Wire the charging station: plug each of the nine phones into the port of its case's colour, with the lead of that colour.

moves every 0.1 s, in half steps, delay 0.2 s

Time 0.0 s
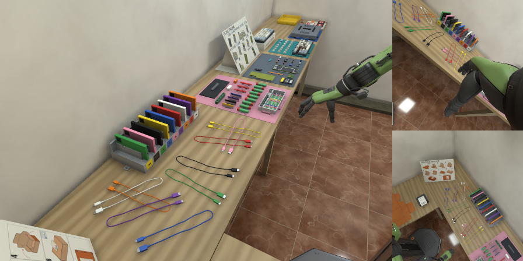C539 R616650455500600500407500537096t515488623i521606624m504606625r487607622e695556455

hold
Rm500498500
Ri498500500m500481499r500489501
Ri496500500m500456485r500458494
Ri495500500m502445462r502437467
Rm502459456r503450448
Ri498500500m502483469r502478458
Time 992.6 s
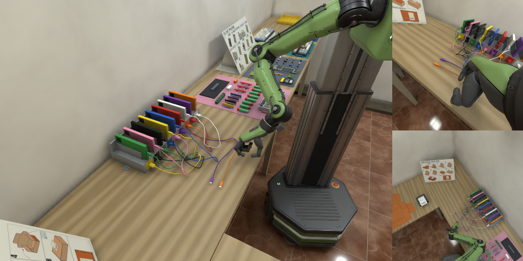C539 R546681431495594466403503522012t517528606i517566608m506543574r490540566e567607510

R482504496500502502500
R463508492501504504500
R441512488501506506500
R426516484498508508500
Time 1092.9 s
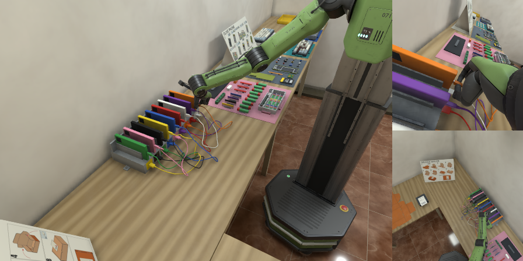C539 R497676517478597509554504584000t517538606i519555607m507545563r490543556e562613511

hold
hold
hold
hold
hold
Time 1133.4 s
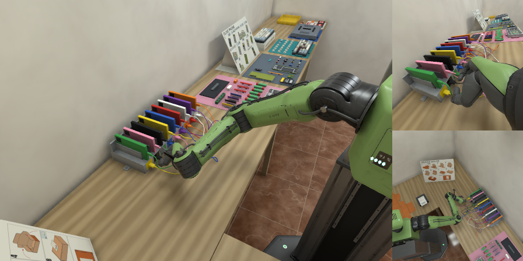C539 R462669421433569526536500593009t518530606i518565608m506544575r490540567e536633435

hold
R500500500 B493500500
B479500500
B462500501
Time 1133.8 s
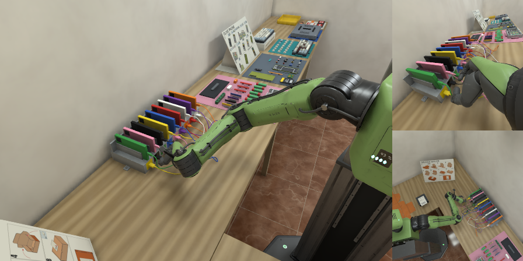C539 R462669421433570526536500593009t518530606i518565608m506544575r490540567e537634436

B452500501
B450500501
B457500500
B471500500
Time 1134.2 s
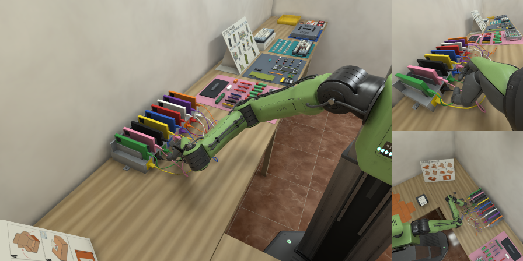C539 R474668432433569526536500593009t518530606i518565608m506544575r490540567e550634447

hold
hold
hold
hold
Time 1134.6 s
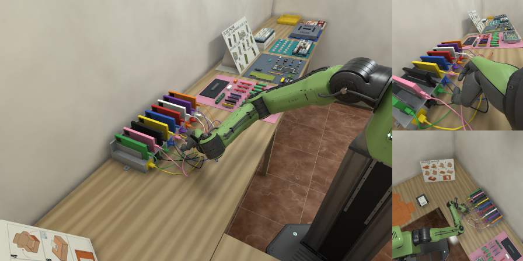C539 R481668439433569526536500593009t518530606i518565608m506544575r490540567e555634452

hold
hold
hold
hold
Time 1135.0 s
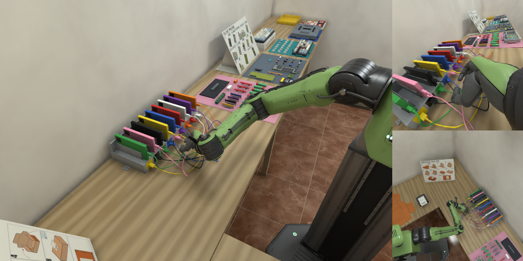C539 R481668438433569526536500593009t518530606i518565608m506544575r490540567e555634452

hold
hold
R496504505498508504500
R491508508494516506500
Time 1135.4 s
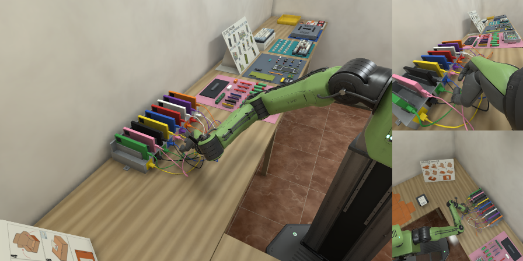C539 R481669438433570526536500593009t518530606i518565608m506544575r490540567e555634452

R488510510494518506500
R489512512494518506500
R484520520
R478530528497506499500
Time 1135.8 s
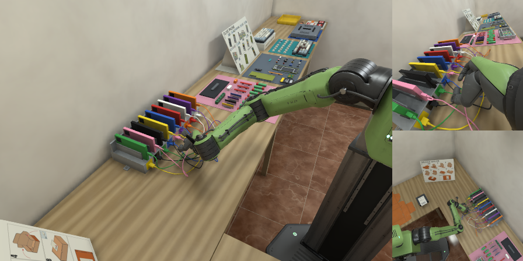C539 R479670440433568530545504589009t518530606i518565608m506544575r490540567e554635449

R475532532
R479528527
R490516514
R498504504
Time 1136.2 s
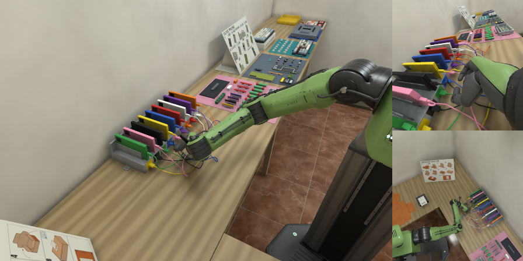C539 R474676446435568532549505587009t518530606i518565608m506544575r490540567e553636448

hold
hold
hold
R495510510499500498500
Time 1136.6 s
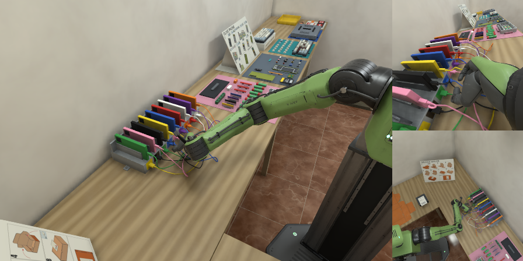C539 R474677447434568532549506587009t518530606i518565608m506544575r490540567e553636447

R488520519
R485524521498500497500
R482524516497500495500i499500500
R480524513496500493500
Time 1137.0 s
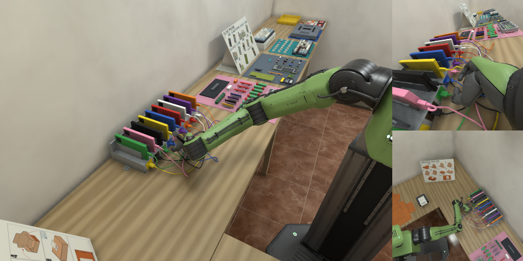C539 R472681450435569532549505587009t518530606i518565608m506544575r490540567e553636447

R478524509496500493500
R477522505495498492500
R474520500493498488500
R475518497493500488500
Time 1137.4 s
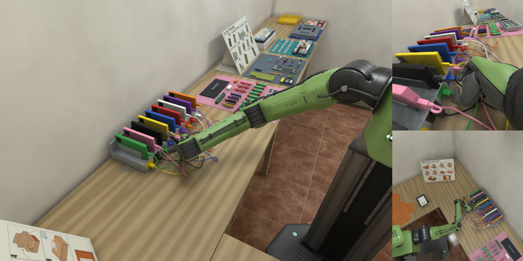C539 R467686452439574529549506587009t518530606i517565608m506543575r490540567e550637443

R476514496493500488500
R482510497494500490500
R486506500495500492500
R493504500m501500500
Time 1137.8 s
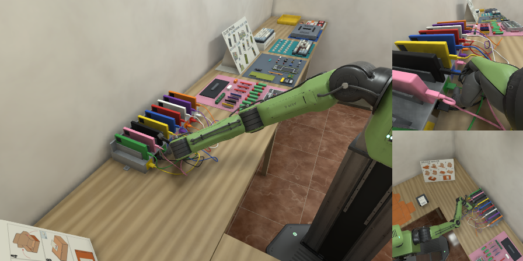C539 R463689451446580526549506587009t518530606i517565608m506543575r490540567e545637436

R497502499
hold
hold
hold
R497504502499500498500m499500499
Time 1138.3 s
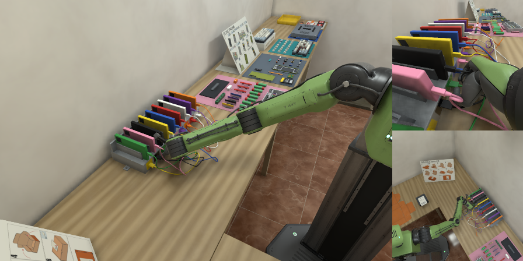C539 R462690451447581524550506587009t518530606i517565608m507543575r490540567e544636434

R493506504498500497500
R492508503497500495500
R492506503497500495500
Rm500500501
hold
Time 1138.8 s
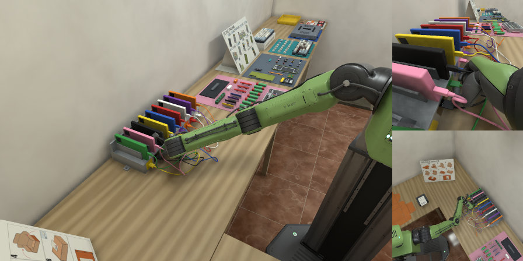C539 R460691452449583523550506587009t518530606i517565608m506543573r490540567e542636432

Rt500499500
hold
Rt500498501
Rm500501501
Rt500503501i501496500
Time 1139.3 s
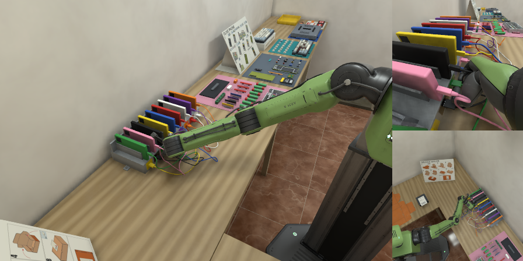C539 R460691452450584522550507587009t518530606i517565608m506543574r490540567e542635431

R502504503t500504500i501495500
R502506503t500504500i501495500
R503506505502500499500i500501500
Rt499500500i500499499
Rt499499499i500497498m500499499r500500499
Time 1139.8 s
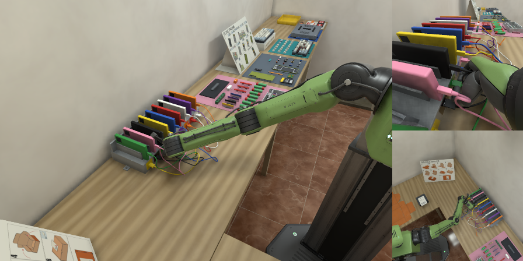C539 R460691452450584522550507587004t518534606i518562608m506544574r490540567e542635431

Rt499500499i500495498m500500497r500500497
Rm500500497
Rm500500497r500500497
Rm500500497r500500497
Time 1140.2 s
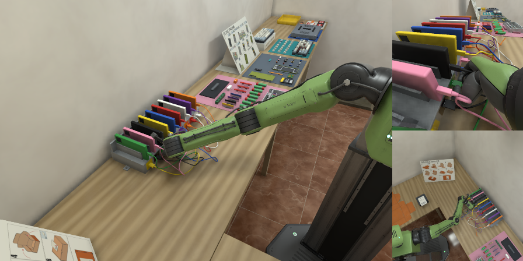C539 R460691452450584522549507587004t518533605i518561607m506544572r490540565e542635432

Rm500500497r500500497
hold
Ri501496499m500500497r500501498
hold
hold
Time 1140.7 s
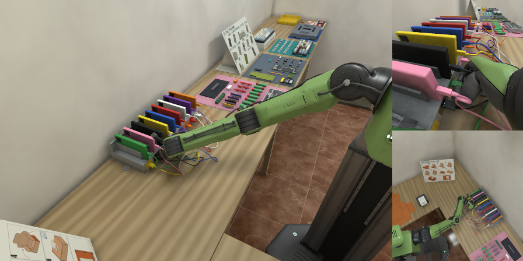C539 R460691452450584522549506587004t518533605i518561607m506544568r490540561e542635432

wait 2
Rt500508497i501491496m500500501
Rt501516492i503484491
Rt503523487i505478485m500500499r500501499
R500502500t503523486i505477485m500501498r500501498
R498504501499500498500i505477484m500501497r500501498
R495504503498502497500t503524485r500501498
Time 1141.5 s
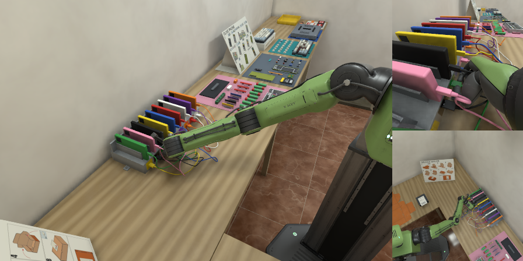C539 R460691452450584523549506587004t518533606i518560608m506544565r490542558e542635432

R492504503498502497500r500501498
R489504505498502497500
R487504506496500498500
R486504509496500498500
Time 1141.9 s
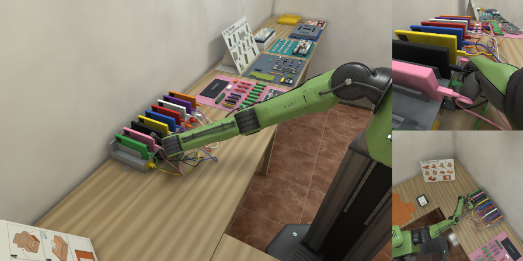C539 R460691452452585522551506586004t518534606i518560608m506545563r490543556e540635430

R486504509497500495500
R486504509
R485504510497500499500
R486504509497500499500
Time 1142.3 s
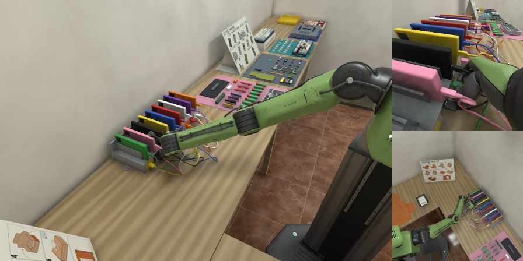C539 R460691453455587521551506586004t516534606i518561608m506545563r490543556e539633428

hold
hold
hold
hold
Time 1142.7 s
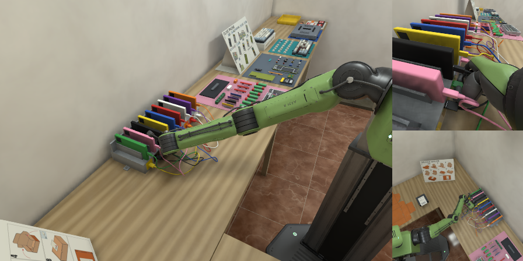C539 R459691453455587521552506585004t515534605i518561608m506545563r490543556e538633428

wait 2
R492504505502498503500
R495504503503498505500
R498502501504496507500
R500502500503498505500
R500504500502498503500
hold
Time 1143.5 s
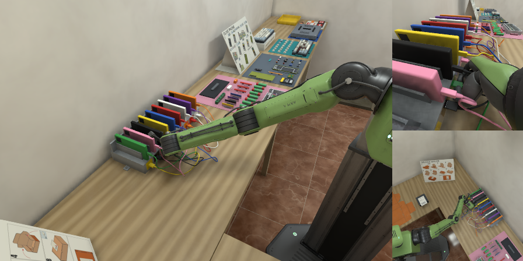C539 R459691453452585522550506586004t516534606i519560609m506545563r490543556e541635430

R500502500
hold
hold
Rt504521487i504478485r500499501
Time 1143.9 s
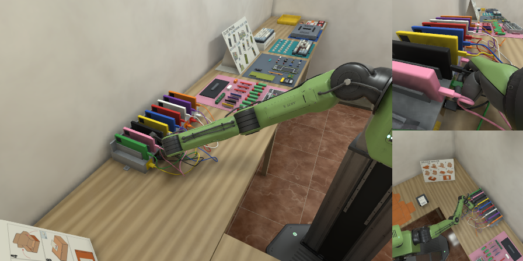C539 R459691453451584522550506586004t516534606i519560609m506545563r490543556e541635431

Rt503513494i502487492m500499504r500498504
Rt502501499i500498497m500500506r500499505
Rt501497501i499503499m500498508r500498507
Rt502497501m500499508r500498507
Rt501497501m500500504r500499505
